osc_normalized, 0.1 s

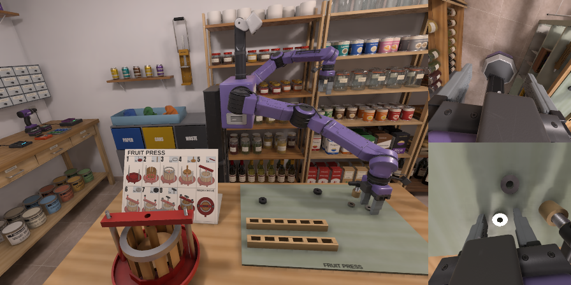R 612 -431 22, 0 0 -100, -22 98 0, 48. L 544 215 368, 0 0 -100, 22 -98 0, 94. Base. Camera 199 -1191 625, -25 88 -40, 97 24 -7

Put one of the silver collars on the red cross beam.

[0.000, 0.002, -0.003, 0.000, 0.000, 0.000, 0.83, 0.000, 0.000, 0.000, 0.000, 0.000, 0.000, -1.00, 0.000, 0.000, 0.000]
